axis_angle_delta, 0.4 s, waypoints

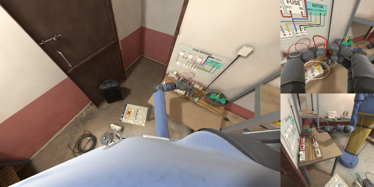R 640 -528 1027, 27 -92 -28, -96 -29 5, 3, tips 0 -14 159, 15 11 160, -15 13 161. Base. Camera 122 -10 1734, 53 -4 -84, -8 -100 0

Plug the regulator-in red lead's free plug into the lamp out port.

position: 0.0 0.0 0.0; gripper: 0.0; thumb: 0.0 0.6 -0.4; index: 0.0 -0.6 -0.3; middle: 0.0 -0.6 -0.3
base: 3.2 -6.1 12.7
